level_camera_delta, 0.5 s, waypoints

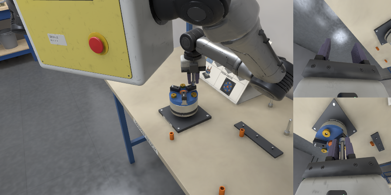R 134 527 847, 1 100 0, 100 -1 -8, 19. L -204 469 975, 0 100 0, 88 0 -47, 60. Base. Camera 698, -7 58 82, 99 11 0

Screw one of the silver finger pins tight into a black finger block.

R500500500499374500500 L500500500500501498500 B500500500
